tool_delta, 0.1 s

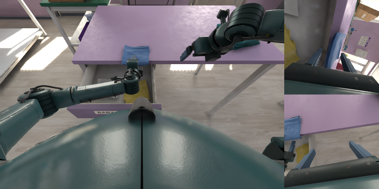R 224 319 388, -4 87 50, 100 0 9, 110. L -42 429 469, 0 35 94, 2 -94 35, 60. Base. Head 0 57. Camera 1248, 0 84 54, 100 0 0

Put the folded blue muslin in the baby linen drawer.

L500505511500500500496
